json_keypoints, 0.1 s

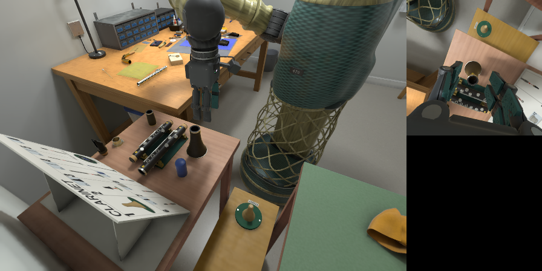R 723 -22 1040, 0 1 -100, 90 44 1, 56. Base. Camera 1033 312 1369, -47 -54 -69, -73 68 -4
{"arm": {"points": [723.1, -22.4, 1159.7, 689.2, -38.4, 1039.5, 757.8, -5.2, 1039.9]}, "base": [0.0, 0.0, 0.000]}

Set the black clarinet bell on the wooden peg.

{"arm": {"points": [744.0, -46.4, 1140.4, 709.5, -61.2, 1020.2, 780.1, -32.2, 1020.6]}}
